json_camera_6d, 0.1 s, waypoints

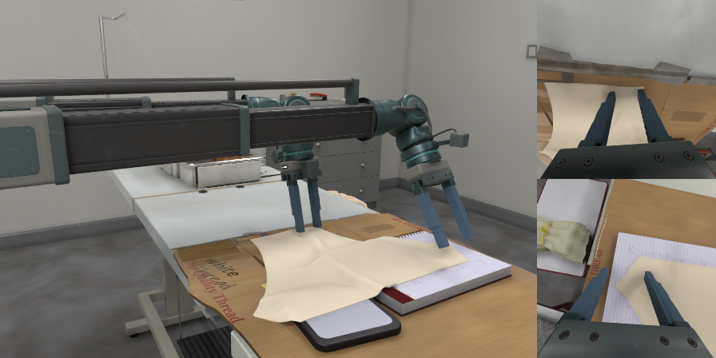R 330 102 786, 31 93 -22, -83 14 -54, 62. L 85 95 940, 14 99 6, 79 -15 59, 37. Camera 335, 0 -97 -24
{"right": {"position": [0.330, 0.102, 0.786], "rotation": [0.466, -0.349, -0.813, -0.830, 0.144, -0.538], "gripper": 0.062}, "left": {"position": [0.085, 0.095, 0.940], "rotation": [-0.594, 0.041, 0.804, 0.792, -0.149, 0.592], "gripper": 0.037}}

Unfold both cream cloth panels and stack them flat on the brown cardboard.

{"right": {"position": [0.331, 0.102, 0.787], "rotation": [0.467, -0.350, -0.812, -0.829, 0.145, -0.539], "gripper": 0.062}, "left": {"position": [0.088, 0.095, 0.942], "rotation": [-0.589, 0.049, 0.806, 0.793, -0.154, 0.589], "gripper": 0.038}}
